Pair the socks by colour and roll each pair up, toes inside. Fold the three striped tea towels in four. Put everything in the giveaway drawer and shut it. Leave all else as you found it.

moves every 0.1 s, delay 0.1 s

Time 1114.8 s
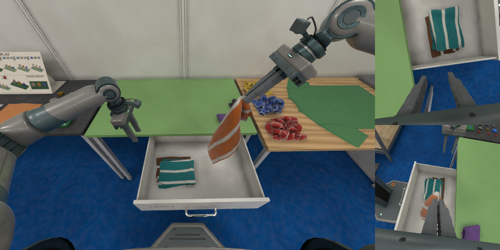C548 R551573348442581499497500600003e653532293 L444637356515599500503500400050e367584304 E500548

L540522494501501482500
L539523494500500482500
L539523495500500482500
L539523495500500483504
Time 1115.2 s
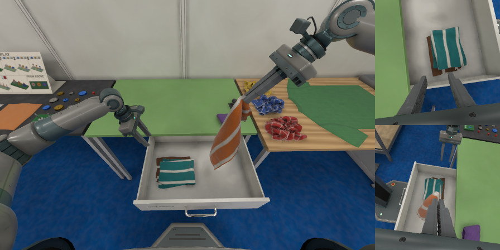C548 R551573348442581499497499600003e653532293 L456644355534594501502500400050e368592301 E500548

L538524496501500483500
L538525496501500483500
L537526496501500483500
L538526496501500483504e511528489
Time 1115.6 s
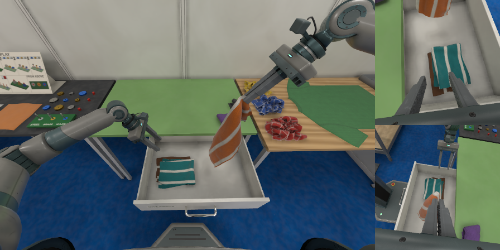C548 R551573348442581499497499600003e653532293 L469652354551586501502500400054e370601297 E500548

L537527497501500484500
L537528497501500484500
L537529497501500484500
L534528497500499484500
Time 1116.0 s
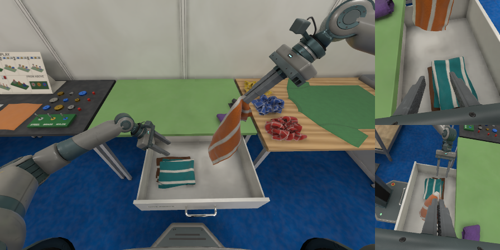C548 R551573348442581499497499600003e653532293 L481661353565576501502500400058e375610294 E500548

L525520498500499488500
hold
L505504499
hold
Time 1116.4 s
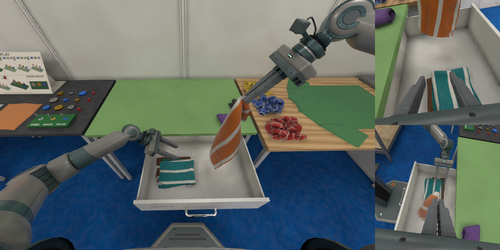C548 R551573348442581499497499600003e653532293 L488668353574567502503500400058e378616291 E500548

L500500499
hold
hold
hold
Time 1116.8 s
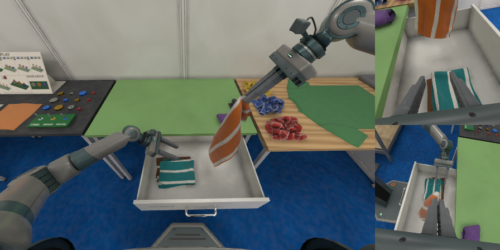C548 R551573348442581499497499600003e653532293 L489668353574567502503500400058e378617291 E500548

hold
hold
hold
hold
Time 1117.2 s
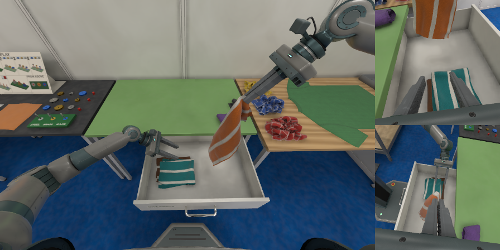C548 R551573348442581499497499600003e653532293 L489668353574567502503500400058e378617291 E500548

hold
hold
hold
hold
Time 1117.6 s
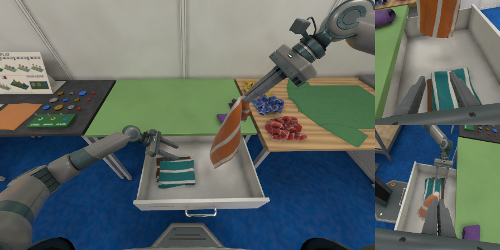C548 R551573348442581499497499600003e653532293 L489668353574567502503500400058e378617291 E500548

hold
hold
hold
hold
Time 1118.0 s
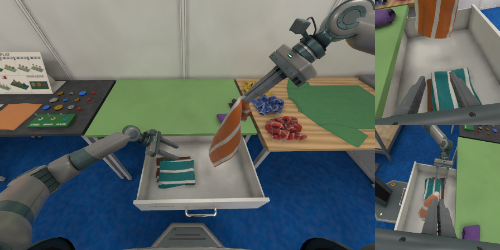C548 R551573348442581499497499600003e653532293 L489668353574567502503500400058e378617291 E500548

hold
hold
R494504494
R489509489
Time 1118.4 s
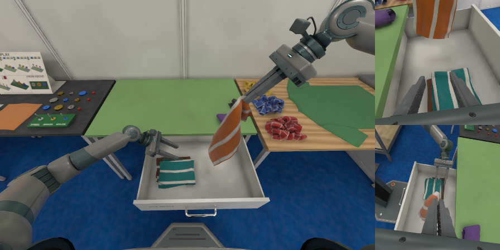C548 R551573348442581499497499600003e653532293 L489668353574567502503500400058e378617291 E500548

R486514486
R486516485
R487517485
R488517486
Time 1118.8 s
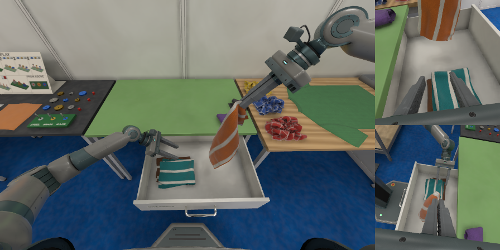C548 R547578345442581499497499600003e653534294 L489668353574567502503500400058e378617291 E500548

R490517486499500500500
R491517487
R492517489
R493518490
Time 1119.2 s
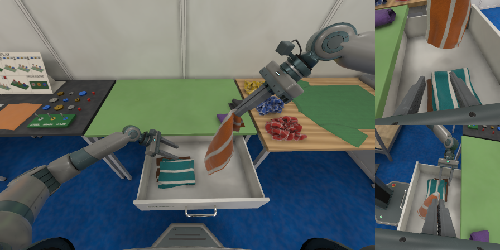C548 R544583341442581498497500600003e653536294 L489668353574567502503500400058e378617291 E500548

R495518492e500504501
R497518492
R499518493
R500519494
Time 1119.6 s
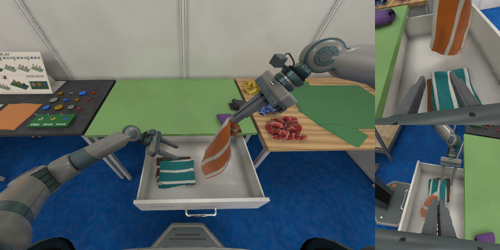C548 R543589339442581498497500600003e653537294 L489668353574567502503500400058e378617291 E500548

R501520495
R502520496
R503520496
R503520497
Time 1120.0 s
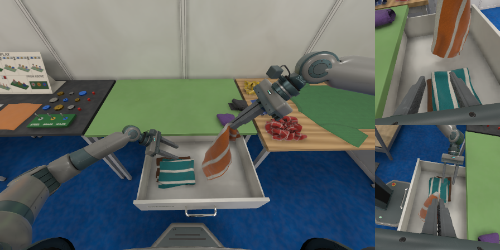C548 R543596337442581498497500600003e654540293 L489668353574567502503500400058e378617291 E500548

R505519498
R509518498
R514517499
R518517499
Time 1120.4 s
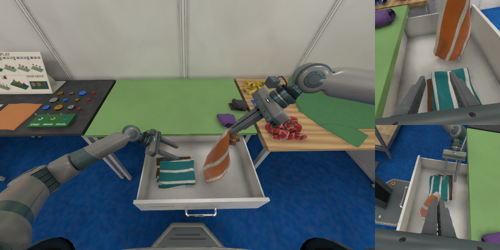C548 R545602337442581498497500600003e655543292 L489668353574567502503500400058e378617291 E500548

R522517499e510507484
R524516499
R525516499
R525517499
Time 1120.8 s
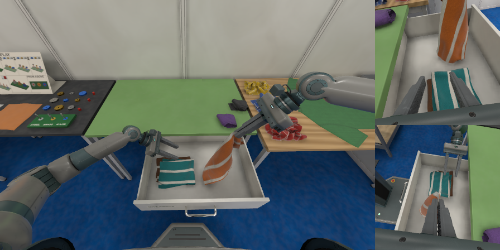C548 R551608337442581498497500600003e658546287 L488668353574567502503500400058e378617291 E500548

R524517500
R523517500
R522517500
R521517499
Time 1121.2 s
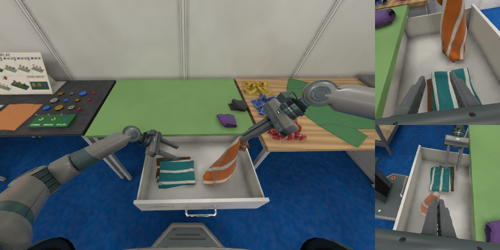C548 R560614337442581498497500600003e661550281 L488669353574567502503500400058e378617291 E500548

R521518499
R521518499
R521518499
R522518499
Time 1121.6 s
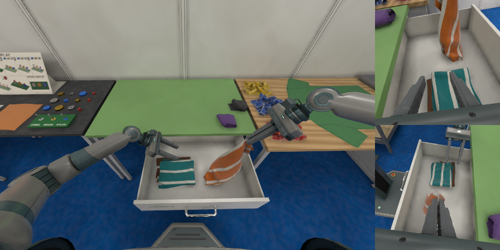C548 R567620337442581498497500600003e663552276 L488669353574567502503500400058e378617291 E500548

R522518499
R520517499
R515512499
hold
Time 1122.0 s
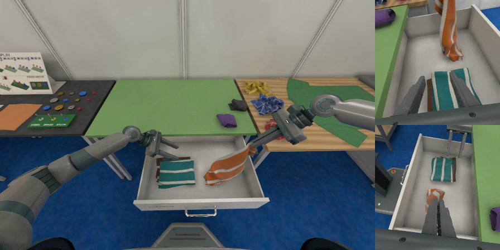C548 R574626338442581498497500600003e664554273 L488669353574567502503500400058e378617291 E500548

hold
hold
hold
hold
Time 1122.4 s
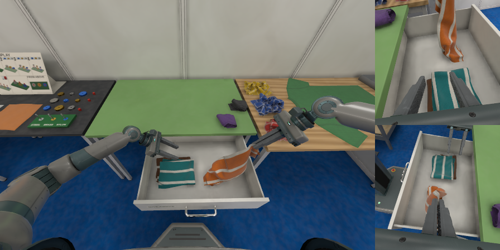C548 R575627338442581498497500600003e665554272 L488669353574567502503500400058e378617291 E500548

hold
hold
hold
hold
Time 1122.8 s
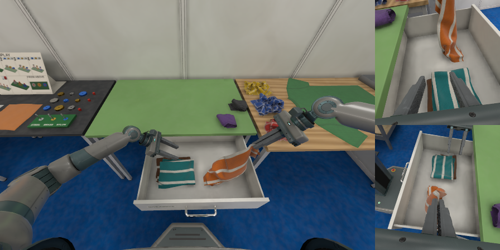C548 R575627338442581498497500600003e665554273 L488669353574567502503500400058e378617291 E500548

hold
hold
hold
hold
hold
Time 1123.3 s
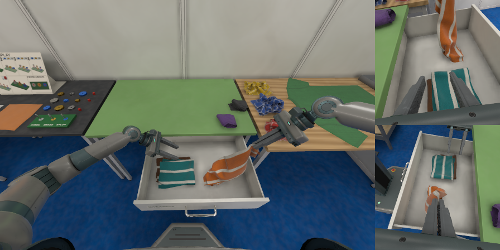C548 R575627338442581498497500600003e665554273 L488669353574567502503500400058e378617291 E500548

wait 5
R498497500
R493488501
R486477502
R482468503e496489512 Le501501501
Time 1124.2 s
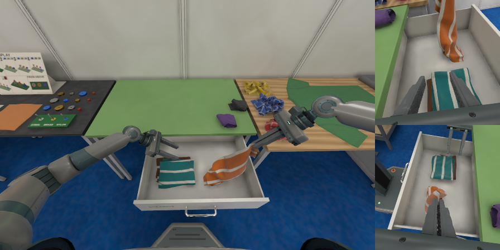C548 R574625338442581498498500600003e664553273 L488669353574567502503500400058e378617291 E500548

R480464503e495487513
R480463503
R481464503
R481465503
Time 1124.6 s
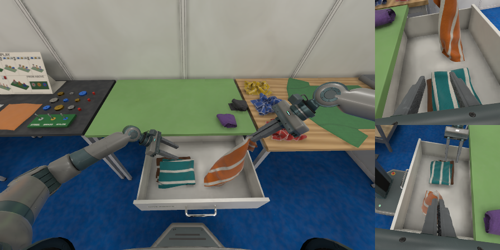C548 R568613339442582498498500600003e663549277 L489668353574567502503500400058e378617291 E500548

R482467503
R484469503
R485471504501499500500
R487473503502495499500
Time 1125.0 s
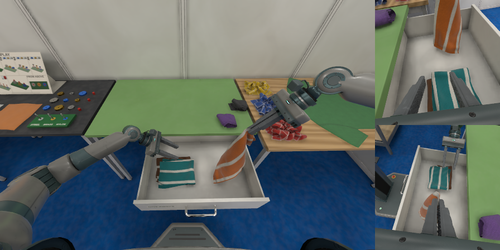C548 R562603341442582498497500600003e661546281 L488668353574567502503500400058e378617291 E500548

R489475503503490497500
R490476503504486496500e487485524
R490477503504484495500
R491477503505484495500
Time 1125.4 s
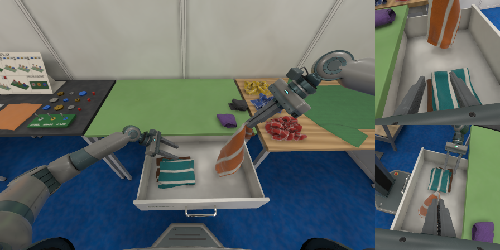C548 R559596342446584494485497599003e658541287 L489668353574567502503500400058e378617291 E500548

R492478503505484495500
R492478502505483495500
R492479503505483495500
R493480503505483494500
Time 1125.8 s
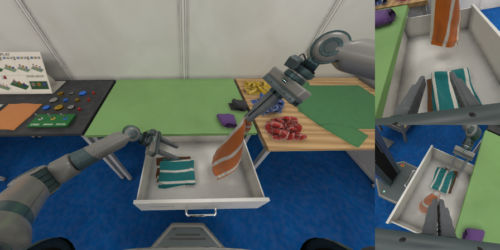C548 R557589343452587490467493594003e653537294 L488668353574567502503500400058e378617291 E500548

R494481503505484494500
R494482503505484494500
R495483503505484495500
R495484503505483495500e483486519
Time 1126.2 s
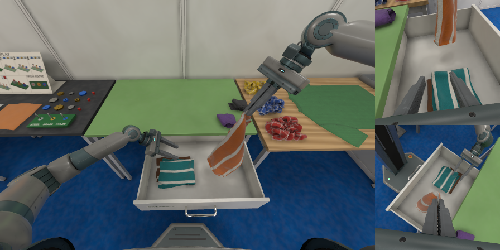C548 R555583345460591487450490586003e648533301 L489668353574567502503500400058e378617291 E500548

R495485502505483495500e483486518
R496486502505483494500e483485517
R496487502504484494500e483488517
R496488501504484495500e483489516
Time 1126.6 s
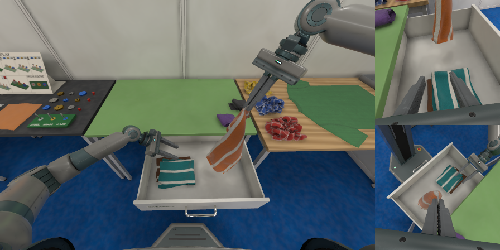C548 R554579346468593485434490575003e643528306 L489668353574567502503500400058e378617291 E500548

R496489501503484496500e484491515
R497489501503484497500
R497489501502484497500
R497489500502484497500
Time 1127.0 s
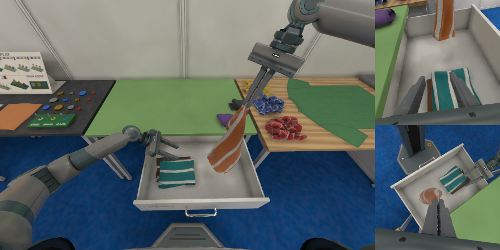C548 R553576346474595483422490562003e639526310 L489668353574567502503500400058e378617291 E500548

R497490501502483497500
R497490500502483497500
R497491501502483497500
R497491501502484497500
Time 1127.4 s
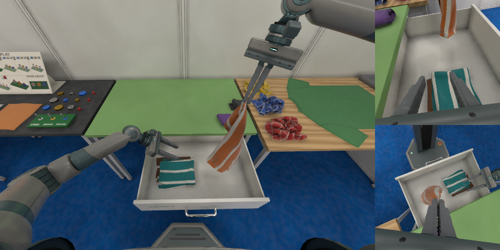C548 R552573347481596481412492546003e634524313 L489668353574567502503500400058e378617291 E500548

R498491501503484496500e485490510
R498491500503484497500
R498492500503484497500
R498493500502484497500
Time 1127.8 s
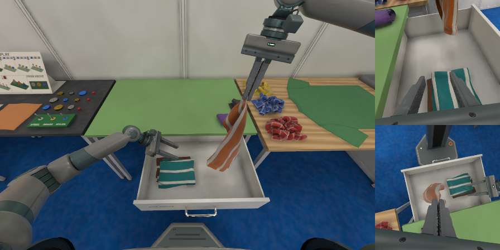C548 R551570347488597481405494530003e630521316 L489668353574567502503500400058e378617291 E500548

R499493501502484497500
R499494501502484496500
R499495500502484496500
R499496499502484497500
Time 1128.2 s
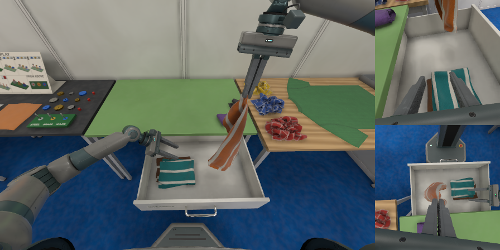C548 R551569348495598481401497512003e626520319 L489668353574567502503500400058e378617291 E500548

R500496499502484497500
R501497499502488498500
hold
R500499499
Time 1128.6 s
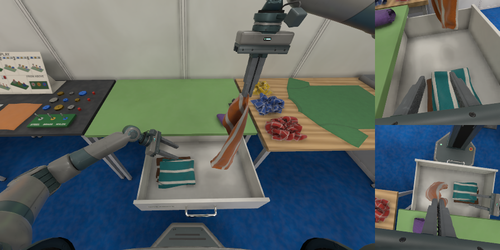C548 R551568348500599483400500498003e624519320 L489668353574567502503500400058e378617291 E500548

hold
hold
hold
hold
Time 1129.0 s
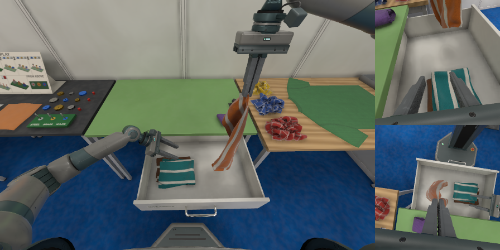C548 R551568348500599483400500497003e624519320 L489668353574567502503500400058e378617291 E500548

hold
hold
hold
hold
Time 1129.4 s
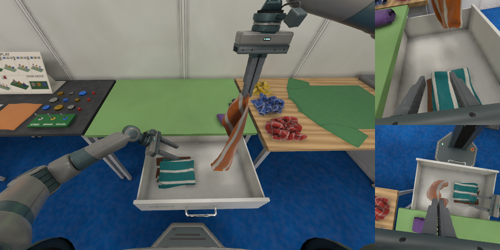C548 R551568348500599483400500497003e624519320 L489668353574567502503500400058e378617291 E500548

hold
hold
hold
hold
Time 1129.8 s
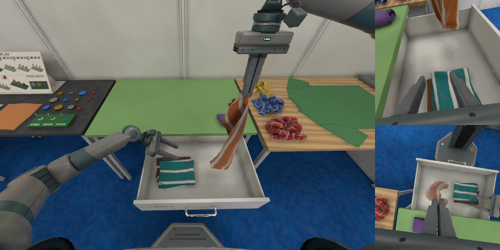C548 R551568348500599483400500497003e624519320 L489668353574567502503500400058e378617291 E500548

hold
hold
hold
hold
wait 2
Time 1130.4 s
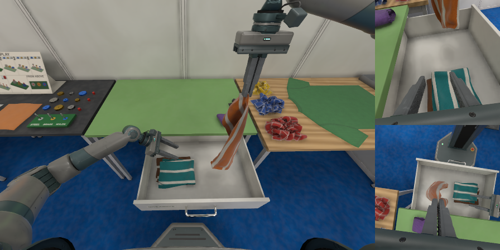C548 R551568348500599483400500497003e624519320 L489668353574567502503500400058e378617291 E500548

hold
hold
hold
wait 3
R501499499500505500500 L502498499500500499503
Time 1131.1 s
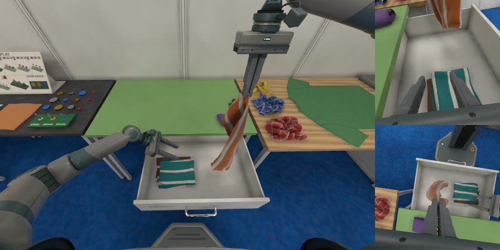C548 R551568348500599483400500497003e624519320 L489668353574567502503500400058e378617291 E500548

R501499499500510500500e502496497 L504498498500500498500
R502499499500514500500 L505498498500500497500
R502499498500515500500 L506498497501500496500
R501499498500515500500 L506498497501500496500
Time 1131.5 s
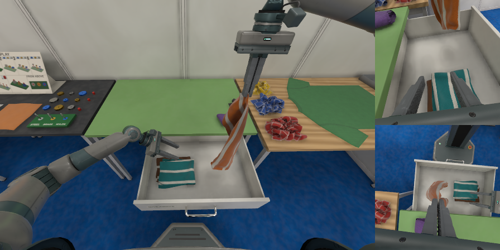C548 R551568348499599483400500508003e625518319 L490668352576565502503500400061e379617290 E500548

R501499499500515500500 L506498497501500496500
R501499499500516500500 L506497498500500496500
R502499499500516500500 L506497497500500496503
R502499499500516500500 L506498497500500496500
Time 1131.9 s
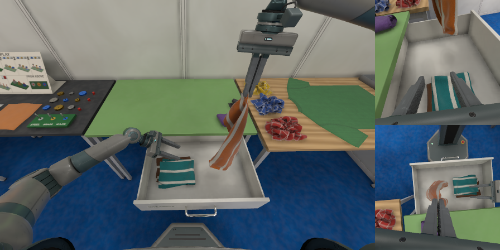C548 R552568348496598483403500525003e627518317 L492667352579562502503500400061e379619289 E500548

R502499499500516500500 L506498497500500496503
R501499499500516500500 L506498497500500496500
R501499499500516500500 L506497497500500496500
R501499499500516500500e505497495 L507497497500500496500
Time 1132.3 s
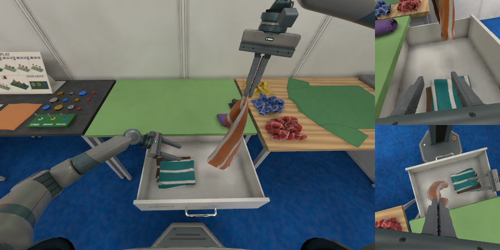C548 R552568348493598484409500541003e629518316 L493667351581558502503500400065e380621288 E500548

R502499499500516500500 L507497497500500496500
R502499499500516500500 L507498497501500496503
R502499499500516500500 L506498497501500496500
R501499499500516500500 L505498497500500496500
